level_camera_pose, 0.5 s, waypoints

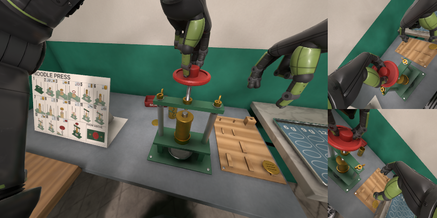R 233 125 226, -1 100 0, -4 0 100, 67, tips 16 6 125, 23 87 126, 7 88 126, -10 40 66, -22 39 59. L 63 90 267, 0 100 0, -56 0 -83, 22, tips 14 -30 124, 23 -68 124, 6 -65 125, -10 -43 56, -22 -42 51. Base. Head 10 38. Camera 1207, 0 62 79, 100 0 0
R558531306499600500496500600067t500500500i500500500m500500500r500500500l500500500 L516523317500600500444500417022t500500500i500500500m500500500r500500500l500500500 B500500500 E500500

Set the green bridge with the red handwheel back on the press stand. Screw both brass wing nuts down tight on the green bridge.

L516524317500600500444500417007t501479493i499510497m500511495 E499500
